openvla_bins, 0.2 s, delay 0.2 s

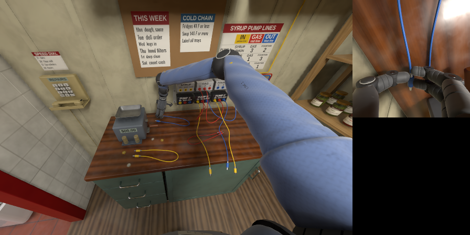R -134 -13 1043, -15 76 63, -27 58 -77, 4, tips 0 -15 158, 15 8 159, -15 15 160. Base. Camera 1602, 0 -75 -66

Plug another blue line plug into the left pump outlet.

144 111 89 128 139 139 0 128 131 126 128 126 127 128 124 126 128 128 128
